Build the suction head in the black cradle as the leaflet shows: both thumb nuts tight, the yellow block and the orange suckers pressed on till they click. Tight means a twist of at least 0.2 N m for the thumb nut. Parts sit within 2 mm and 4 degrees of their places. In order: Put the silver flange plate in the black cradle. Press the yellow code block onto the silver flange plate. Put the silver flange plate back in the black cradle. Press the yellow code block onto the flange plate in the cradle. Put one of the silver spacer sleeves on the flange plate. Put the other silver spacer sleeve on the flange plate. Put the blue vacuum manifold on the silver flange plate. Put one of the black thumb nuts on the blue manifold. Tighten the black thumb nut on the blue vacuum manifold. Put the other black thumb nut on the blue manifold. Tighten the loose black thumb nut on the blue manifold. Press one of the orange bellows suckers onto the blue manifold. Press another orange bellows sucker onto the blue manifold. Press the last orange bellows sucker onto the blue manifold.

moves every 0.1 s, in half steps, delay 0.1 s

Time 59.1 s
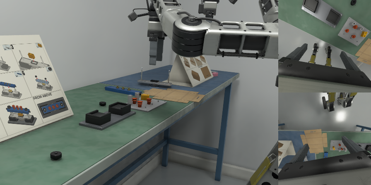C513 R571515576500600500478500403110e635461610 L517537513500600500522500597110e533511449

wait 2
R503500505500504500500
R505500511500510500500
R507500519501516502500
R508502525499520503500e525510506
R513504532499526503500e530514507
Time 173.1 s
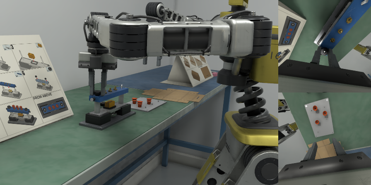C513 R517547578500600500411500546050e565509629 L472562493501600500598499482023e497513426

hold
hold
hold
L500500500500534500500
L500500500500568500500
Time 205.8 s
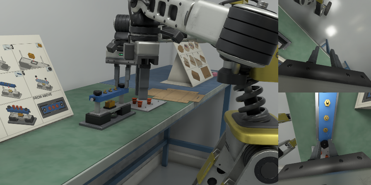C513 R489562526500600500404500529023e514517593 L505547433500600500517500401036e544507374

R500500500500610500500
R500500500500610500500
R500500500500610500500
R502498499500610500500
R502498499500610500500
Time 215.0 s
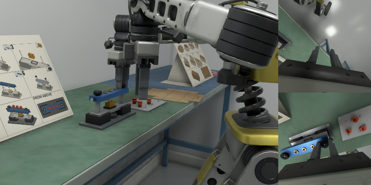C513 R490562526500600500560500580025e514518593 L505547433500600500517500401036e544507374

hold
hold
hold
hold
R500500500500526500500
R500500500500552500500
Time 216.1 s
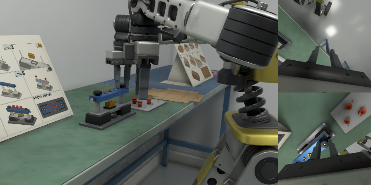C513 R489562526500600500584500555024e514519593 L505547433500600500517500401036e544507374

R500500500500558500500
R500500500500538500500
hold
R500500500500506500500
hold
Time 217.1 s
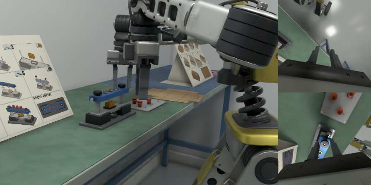C513 R490562526500600500599500512035e514519593 L505547433500600500517500401036e544507374

R505476507
R511456515500498500500e504462516
R530464539500492500500e522454543
R551486563499488498500
R556518570499488498500
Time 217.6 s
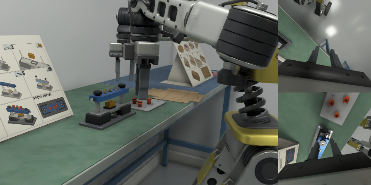C513 R493555530500600500599500515035e516513597 L505548433500600500517500401036e544508374

R550546561500488500500
R540562548502488499500
R529564538501490497500
R521554528499492498500
R516540522500494500500
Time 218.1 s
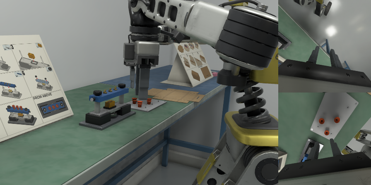C513 R504565544500600500597500525035e531518612 L505547433500600500517500401036e544508374

R509522511
hold
hold
hold
hold
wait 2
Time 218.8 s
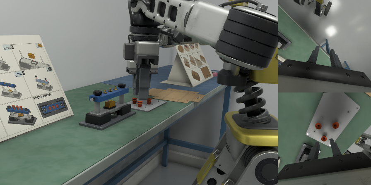C513 R507572548500600500596500528035e534520615 L505547433500600500517500401036e544508374

hold
R500502500
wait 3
R498522501
R496542502
R498548501500498500500
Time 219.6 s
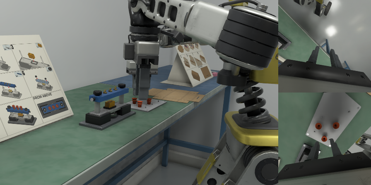C513 R507573548500600500596500528035e534521615 L505547433500600500517500401036e544508374

R500540500
R500522500
hold
hold
R500500500500500500464
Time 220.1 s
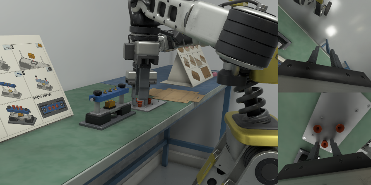C513 R506583548500600500596500529035e535525614 L505547433500600500517500401036e544508374

hold
hold
hold
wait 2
R497474497500498500500
R494450492500494500500
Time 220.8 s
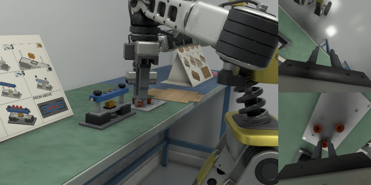C513 R506582548501600500596499529018e535525614 L505547433500600500517500401036e544508374

R493452488500482500500e484474494
R493464488500468500500
R490468487500462500500
R488468483500462500500
R488466481500462500500
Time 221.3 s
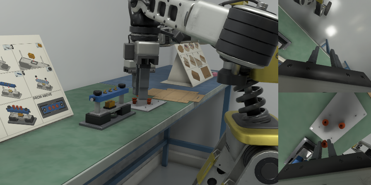C513 R504570545500600500586500551018e531520612 L505547433500600500517500401036e544507374

R489466479500462500500
R490466481500464500500
R488468481500464500500
R488470483500462500500
R488472483500462500500
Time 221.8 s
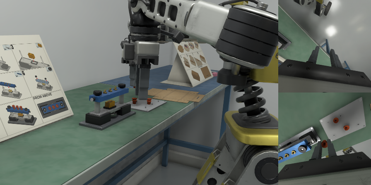C513 R501561540500600500563500578018e525516608 L505547433500600500517500401036e544507374

R487470479500462500500
R482470473500462500500
R479478466500462500500
R476488460500462500500
R479496466500462500500
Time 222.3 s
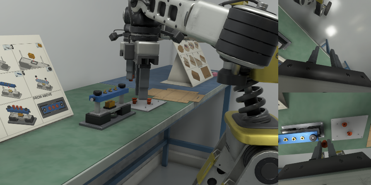C513 R496554532500600501531499595018e519513601 L505547433500600500517500401036e544507374

R481498471498464501500
R481498471498464501500
R480498467500462500500
R479500466500462500500
R477498466501462502500
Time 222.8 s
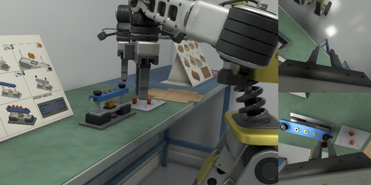C513 R491554524501600500495500600018e513512592 L505547433500600500517500401036e544507374

R477498466499462503500
R479498466498462501500
R479498466500462500500
R479498466500464500500
R479498466500464500500
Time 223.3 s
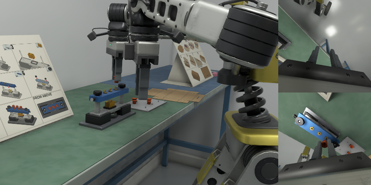C513 R485553514500600500460500592018e508511582 L505547433500600500517500401036e544507374

R480498467500462500500
R480498469500462500500
R481500471498464501500
R485504474498472501500
R487508479501482502500
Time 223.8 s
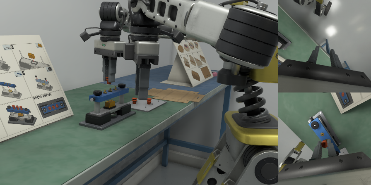C513 R479553506500600500432500573018e505510573 L505547433500600500517500401036e544507374

R493506488501490502500
hold
hold
hold
hold
R497508497
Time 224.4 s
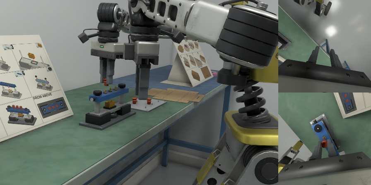C513 R478554504499600500427499568018e505510570 L505547433500600500517500401036e544507374

R493516494499502498500
R495516493
R498514496
R500512500
R500512500
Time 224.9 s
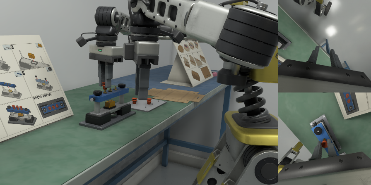C513 R477557503500600500428500569018e505512568 L505547433500600500517500401036e544507374

R500512500
R500512500
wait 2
R500504500
R500500500
hold
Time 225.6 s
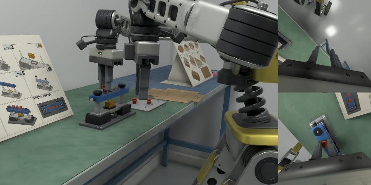C513 R477559503500600500428500569018e505513569 L505547433500600500517500401036e544507374

R500498500
hold
hold
R500498500500500500515
R500498500500500500511
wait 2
R501488502500500500505
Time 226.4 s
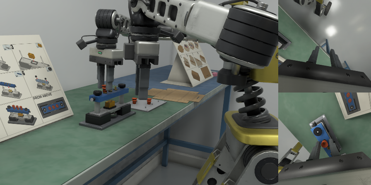C513 R477559503500600500428500569029e505513569 L505547433500600500517500401036e544507374

R503464507
R512458528
R525476559
R535496583
R537506593
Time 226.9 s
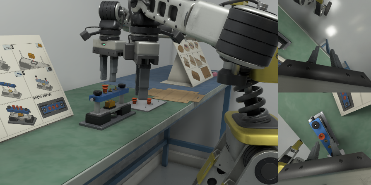C513 R480552509500600500428500569034e506510575 L505547433500600500517500401036e544507374

R539510592
R538512590
R538516590
R538524588
R535536583501498497500
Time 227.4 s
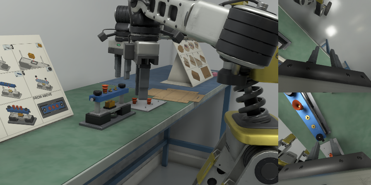C513 R489554531499600500428500569034e518513599 L505547433500600500517500401036e544507374

R533550577
R530556570
R527552563500500500500
R522544552
R517534540
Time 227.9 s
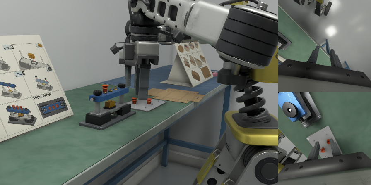C513 R499567554500600500427500568034e535518616 L505547433500600500517500401036e544507374

R511522526
hold
R501502502
hold
hold
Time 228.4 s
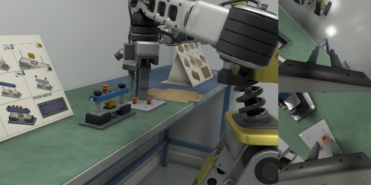C513 R502572560500600500427500568034e542519620 L505547433500600500517500401036e544507374

hold
R497522499
R496542500e500508500
R498546501
R498538501
R500524500
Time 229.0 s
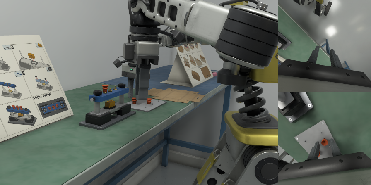C513 R501580560500600500427500568034e541520619 L505547433500600500517500401036e544507374

hold
hold
R500498500500498500466
hold
R500500500
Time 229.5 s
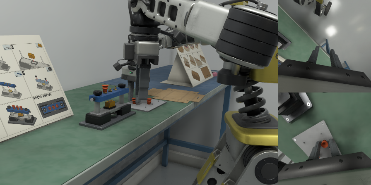C513 R501582560500600500426500568017e541522619 L505547433500600500517500401036e544507374

hold
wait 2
R497474493
R494446481
R485430461
R478428442
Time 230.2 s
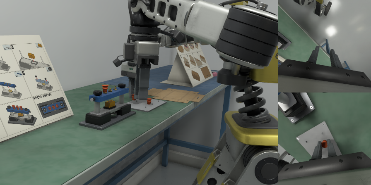C513 R500577558500600500427500568017e540520619 L505547433500600500517500401036e544507374

R473428431
R471430427
R470438424
R470448419
R467468412
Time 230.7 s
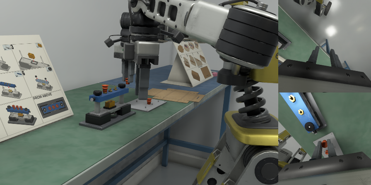C513 R493558540500600500426500568017e522514605 L505547433500600500517500401036e544507374

R464486406e445480417
R464494411e455486419 Le500498500
R468494420
R476502439
R485510459
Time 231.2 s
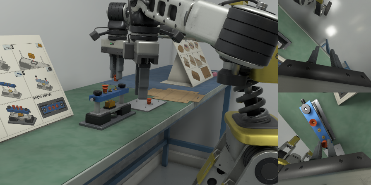C513 R484552516501600500426500568017e508510583 L505547433500600500517500401036e544507374

R491508480
hold
hold
hold
hold
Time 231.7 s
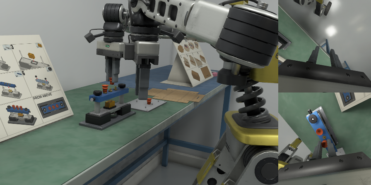C513 R482554511500600500426500568017e507511577 L505547433500600500517500401036e544507374

R496508495
R491516493
R493516494
R497512497
R500512500
R500514500
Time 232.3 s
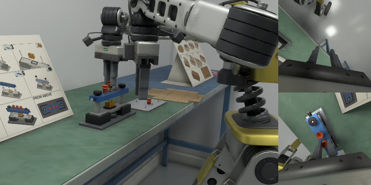C513 R481557509500600500426500568017e506512576 L505547433500600500517500401036e544507374

R500514500
R500512500
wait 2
R500504500
R500500500
R500498500
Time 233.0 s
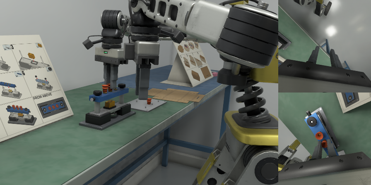C513 R481559510500600500426500568017e506513576 L505547433500600500517500401036e544507374

hold
hold
R500498500500502500514
R500498500500502500511
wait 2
R502486504500500500505
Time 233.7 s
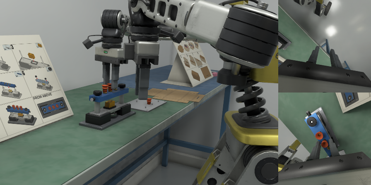C513 R481559510500600500427500568028e506513576 L505547433500600500517500401036e544507374

R507460512
R523458534
R545482564
R558504586
R563514593
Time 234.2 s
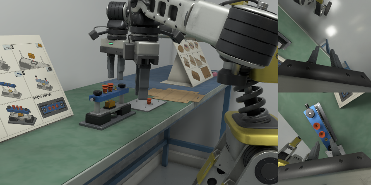C513 R486552517500600500427500568033e509510584 L505547433500600500517500401036e544507374

R563522591
R561532587
R558542586
R558550584
R555552579
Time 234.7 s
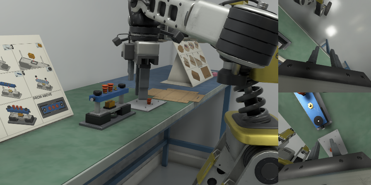C513 R502559541500600500427500568033e526515609 L505547433500600500517500401036e544507374

R550550572500498500500
R541542561
R533532547
R521520530
R508508514
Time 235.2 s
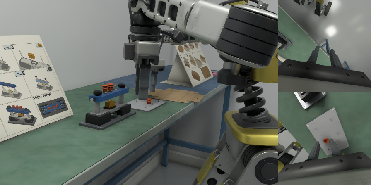C513 R515571559500600500426500568033e548518623 L505547433500600500517500401036e544507374

hold
R500500500
hold
hold
hold
R498522501
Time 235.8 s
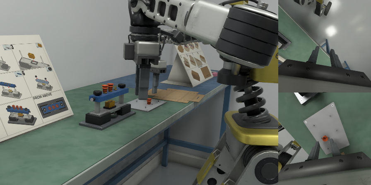C513 R516572561500600500426500568033e551518624 L505547433500600500517500401036e544507374

R496542502
R498546501
R500538500
R500524500
hold
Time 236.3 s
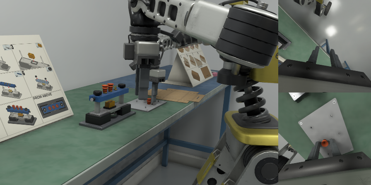C513 R516582561500600500426500568033e551521624 L505547433500600500517500401036e544507374

hold
R500498500500500500466
hold
R500500500
hold
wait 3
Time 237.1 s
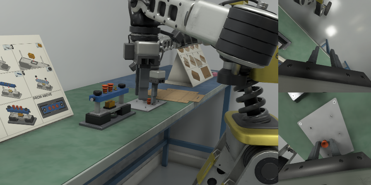C513 R516582561500600500426500568019e551521624 L505547433500600500517500401036e544507374

hold
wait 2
R495474493
R488448483e475482491
R475440463e447482477
R460440443
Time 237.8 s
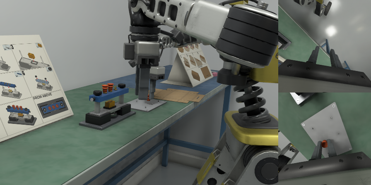C513 R515577559500600500427500568019e549519623 L505547433500600500517500401036e544507374

R452440433
R451442432
R453442431
R452444429500500500500
R448456424
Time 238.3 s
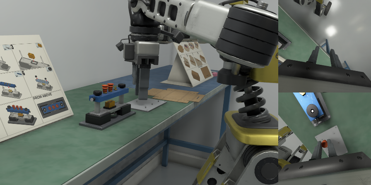C513 R503560542500600500426500568019e527516609 L505547433500600500517500401036e544507374

R445470421
R446482425
R454492433
R465502450
R475508467
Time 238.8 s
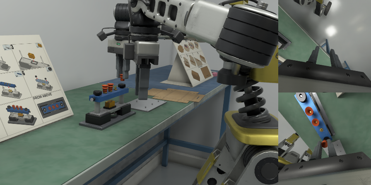C513 R489553522501600500426500568019e511512589 L505547433500600500517500401036e544507374

R487506484
hold
hold
hold
hold
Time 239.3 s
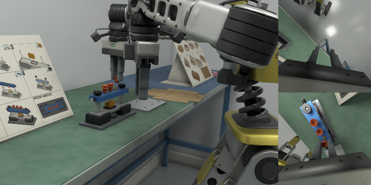C513 R485554518500600500426500568019e509512584 L505547433500600500517500401036e544507374

R496508495
R492516492
R495518493
R499514498
R500512500
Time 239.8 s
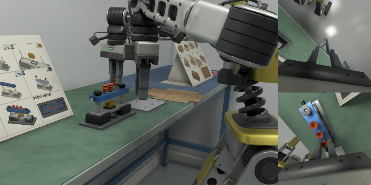C513 R484557517500600500426500568019e509513583 L505547433500600500517500401036e544507374

R500512500
R500512500
R500510500
R500508500
hold
hold
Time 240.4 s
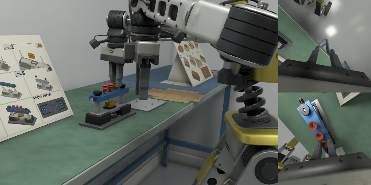C513 R484559517500600500426500568019e509514584 L505547433500600500517500401036e544507374

R500502500
R500500500
R500498500
hold
hold
R500498500500500500514
R500498500500500500511
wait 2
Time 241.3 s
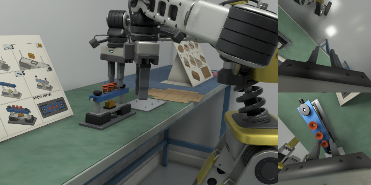C513 R484559517500600500426500568030e509514584 L505547433500600500517500401036e544507374

R502488504
R506464508
R514456529
R530470559e527470558
R542486582e543468581 Le501496502
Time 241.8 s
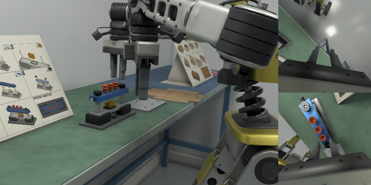C513 R486553519500600500426500568030e510511586 L505547433500600500517500401036e544507374

R547490589e553482584
R548494588e561496581 Le498506501
R548494588
R547494589
R545492590
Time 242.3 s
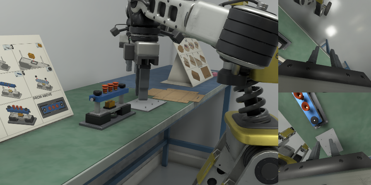C513 R500549545499600500427500568030e526508609 L505547433500600500517500401036e544507374

R547494589
R547496589
R544496583
R541494576
R534494564
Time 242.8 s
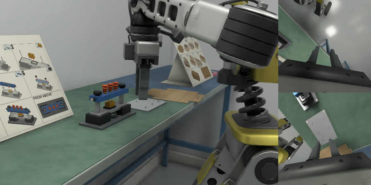C513 R512548568500600500426500568030e551508625 L505547433500600500517500401036e544507374

R526496550
R515498530
R505500513
hold
R500500500
